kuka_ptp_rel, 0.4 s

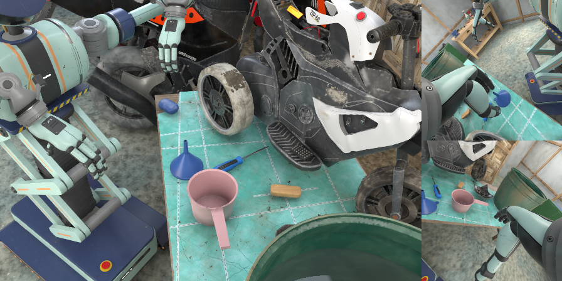R joints 103 54 -71 135 -98 91 -114, 419 -151 303, 0 0 -100, 97 26 0, 96, tips 15 -25 116, 21 118 117, 4 118 118, -12 119 114. L joints 82 87 -45 129 123 -83 -18, 333 294 320, 4 5 -100, -39 92 3, 45, tips 14 -17 124, 21 -77 126, 4 -77 126, -12 -78 122. Torso joints 198. Camera 1019 -464 931, -42 60 -68, 81 58 1

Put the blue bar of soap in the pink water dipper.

R: PTP_REL {A1 1.19, A2 0.25, A3 -1.30, A4 -0.14, A5 0.32, A6 -0.78, A7 -0.03}
L: PTP_REL {A1 -2.26, A2 17.68, A3 -13.07, A4 4.25, A5 7.99, A6 6.19, A7 -27.90}
L: GRIP(51.6)
L: SET_thumb({thumb_x 0.1, thumb_y 3.3, thumb_z 0.0})
L: SET_index({index_x 0.0, index_y -3.0, index_z 0.0})
L: SET_middle({middle_x 0.0, middle_y -3.1, middle_z 0.1})
L: SET_ring({ring_x 0.0, ring_y -3.0, ring_z 0.0})
